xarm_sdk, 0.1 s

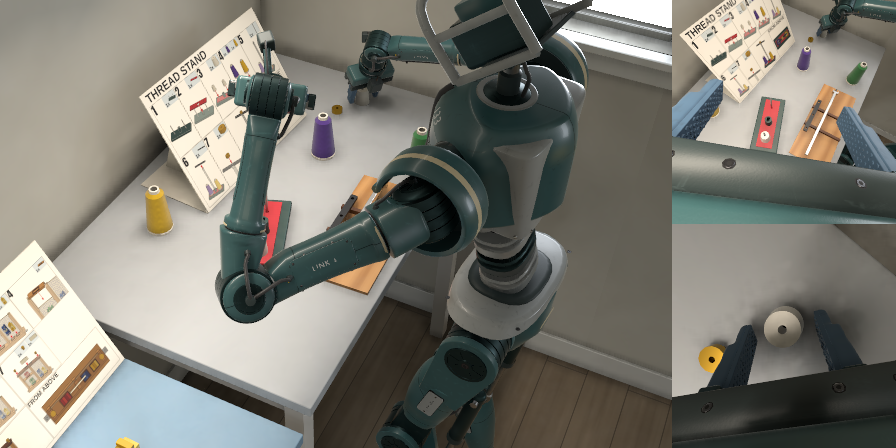R 572 -445 26, 31 -23 -92, -55 -84 2, 56. L 370 191 486, 47 -67 -57, -86 -49 -14, 110. Base. Camera -412 1210 1404, 39 -61 -69, -84 -55 1
right.set_servo_cartesian([571.8, -445.4, 25.6, 178.9, -22.7, -32.9])
right.set_gripper_position(433)
left.set_servo_cartesian([370.2, 191.3, 485.8, -166.4, -53.9, -71.4])
left.set_gripper_position(850)
base.move(0.0, 0.0, 0.0)

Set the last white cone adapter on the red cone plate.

right.set_servo_cartesian([571.7, -445.5, 25.5, 178.9, -22.8, -32.9])
right.set_gripper_position(124)
left.set_servo_cartesian([370.2, 191.3, 485.9, -166.4, -53.9, -71.4])
base.move(-0.1, 0.0, 0.0)
